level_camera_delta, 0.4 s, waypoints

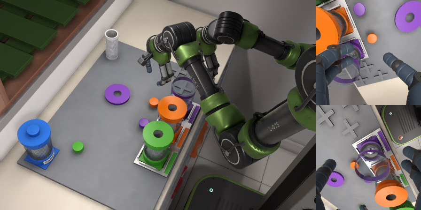R 217 899 846, 0 100 0, 65 0 -76, 105, tips 0 -61 145, 12 60 146, -12 60 146. L 70 901 795, 0 100 -1, -65 1 76, 47, tips 0 32 145, 12 -31 146, -12 -32 147. Base. Camera 1918, 7 80 60, 100 -9 0

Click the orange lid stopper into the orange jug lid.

R501500504501501500501t500500500i500500500m500500500 L508643529501508500501t500500500i500500500m500500501 B500500500
